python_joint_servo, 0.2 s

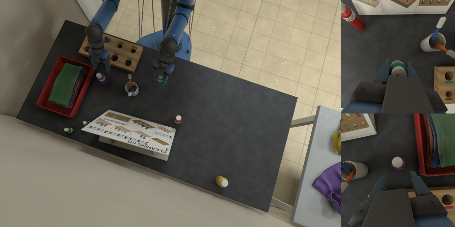R joints -28 9 100 -2 -85 3, 526 13 118, 39 17 -91, 41 -91 0, 68. L joints 23 -21 133 5 -88 -12, 372 317 134, 42 8 -90, 18 -98 0, 41. Torso joints 736. Base. Camera 627 601 1188, -13 -11 -98, -64 77 0
right.servo_j([-0.486, 0.163, 1.752, -0.028, -1.477, 0.061])
right.gripper.move(0.068)
left.servo_j([0.398, -0.358, 2.325, 0.091, -1.533, -0.207])
left.gripper.move(0.041)
torso.move(0.736)
base.move(0.000, 0.000, 0.000)

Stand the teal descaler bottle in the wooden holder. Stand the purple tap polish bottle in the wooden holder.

right.servo_j([-0.481, 0.196, 1.674, -0.027, -1.431, 0.058])
left.servo_j([0.398, -0.358, 2.326, 0.091, -1.534, -0.207])
left.gripper.move(0.034)
